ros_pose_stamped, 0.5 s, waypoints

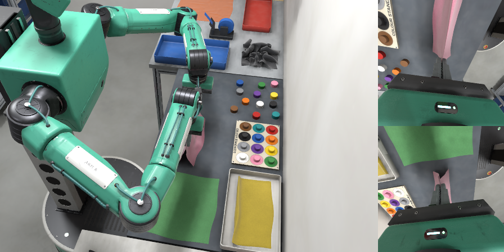R 479 -49 116, 0 0 -100, -100 0 0, 2. L 482 161 113, 0 0 -100, -100 -1 0, 2. Base. Camera 637 -817 1092, -13 65 -75, 98 19 0
right_pose: {position: {x: 0.4794, y: -0.0489, z: 0.1162}, orientation: {x: -0.708, y: 0.706, z: 0.000, w: 0.000}}
right_gripper: {position: 0.0019}
left_pose: {position: {x: 0.4820, y: 0.1606, z: 0.1130}, orientation: {x: -0.709, y: 0.705, z: -0.001, w: 0.002}}
left_gripper: {position: 0.0019}
base: {forward: 0.0000, left: 0.0000, turn_left: 0.000}

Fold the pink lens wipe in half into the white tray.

right_pose: {position: {x: 0.4798, y: -0.0491, z: 0.1644}, orientation: {x: -0.709, y: 0.705, z: -0.002, w: 0.002}}
right_gripper: {position: 0.0000}
left_pose: {position: {x: 0.4820, y: 0.1615, z: 0.1610}, orientation: {x: -0.708, y: 0.706, z: 0.002, w: 0.000}}
left_gripper: {position: 0.0000}
base: {forward: 0.0001, left: 0.0001, turn_left: 0.000}
